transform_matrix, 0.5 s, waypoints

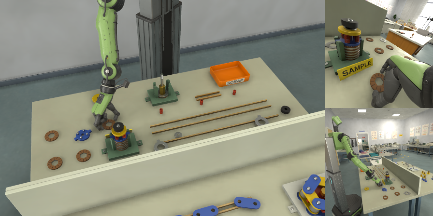R 161 -668 804, 28 -2 -96, -6 -100 0, 36, tips 15 12 112, 15 82 114, 6 43 74, -10 40 66. Base. Camera 854 -1153 1749, -44 53 -72, 78 63 -1
matrix: 0.958 -0.061 0.281 0.161 -0.059 -0.998 -0.016 -0.668 0.282 -0.001 -0.960 0.804; gripper: 0.036; thumb: 0.015 0.012 0.112; index: 0.015 0.082 0.114; middle: 0.006 0.043 0.074; ring: -0.010 0.040 0.066
base: 0.000 0.000 0.000

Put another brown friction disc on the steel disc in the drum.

matrix: 0.958 -0.062 0.281 0.161 -0.059 -0.998 -0.017 -0.669 0.282 0.000 -0.959 0.795; gripper: 0.027; thumb: 0.016 0.018 0.107; index: 0.016 0.076 0.107; ring: -0.010 0.041 0.066
